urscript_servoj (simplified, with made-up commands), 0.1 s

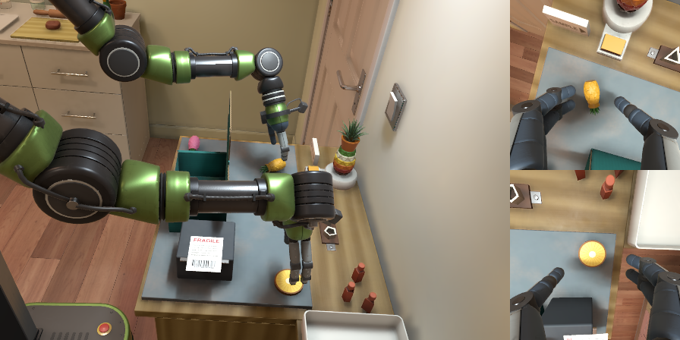R joints -6 37 50 37 -83 86, 685 -98 955, 8 -5 -100, 8 -99 5, 89, tips 0 -54 145, 12 52 146, -12 52 146. L joints 12 30 60 38 -80 80, 695 291 951, 22 10 -97, 19 -98 -6, 56, tips 0 37 145, 12 -36 146, -12 -36 146. Torso joints 777. Base. Camera 526 -633 1624, 9 77 -63, 100 -4 8
right: servoj([-0.1061, 0.6387, 0.8741, 0.6477, -1.4522, 1.5040])
right: rq_move(74)
right: set_thumb([0.000, -0.054, 0.145])
right: set_index([0.012, 0.052, 0.146])
right: set_middle([-0.012, 0.052, 0.146])
left: servoj([0.2110, 0.5202, 1.0474, 0.6589, -1.4003, 1.3949])
left: rq_move(143)
left: set_thumb([0.000, 0.037, 0.145])
left: set_index([0.012, -0.036, 0.146])
left: set_middle([-0.012, -0.036, 0.146])
set_torso([0.777])
set_base([0.000, 0.000, 0.0000])

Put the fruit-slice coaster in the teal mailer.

right: servoj([-0.1057, 0.6019, 0.9233, 0.6487, -1.3542, 1.6597])
right: set_index([0.012, 0.053, 0.146])
right: set_middle([-0.012, 0.053, 0.146])
left: servoj([0.2305, 0.4963, 1.0708, 0.6852, -1.3248, 1.5242])
left: rq_move(142)
left: set_index([0.012, -0.035, 0.146])
left: set_middle([-0.012, -0.035, 0.146])
set_base([0.000, 0.000, -0.0003])
